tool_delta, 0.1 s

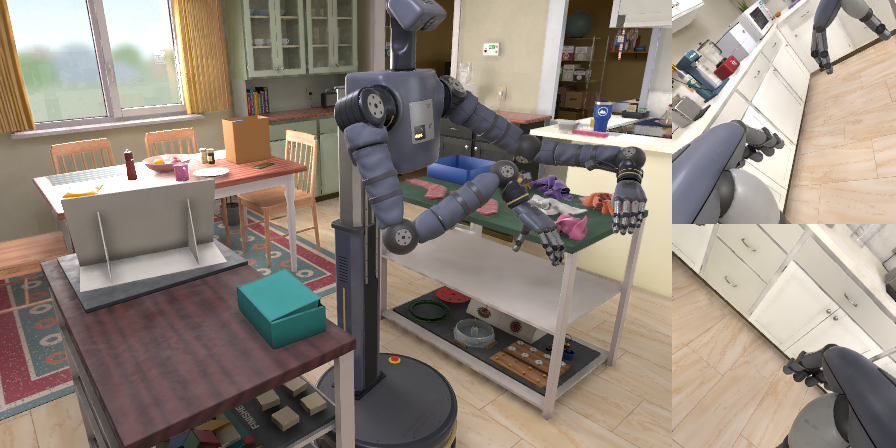R 507 513 1150, 0 100 0, 71 1 -71, 96, tips 15 -9 124, 21 102 125, 4 102 125, -12 103 121, -28 102 104. L 764 487 1251, -12 97 -23, 43 26 86, 96, tips 15 11 123, 21 -104 125, 4 -104 126, -12 -105 122, -27 -100 105. Base. Camera 1468, -1 34 94, 100 2 0

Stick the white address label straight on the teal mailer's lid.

R500500499500500500499t500500501i500501500m500500500r500500500l500500500 L501500500500500500500t500499500i500500500m500500500r500500500l499497498 B466500490
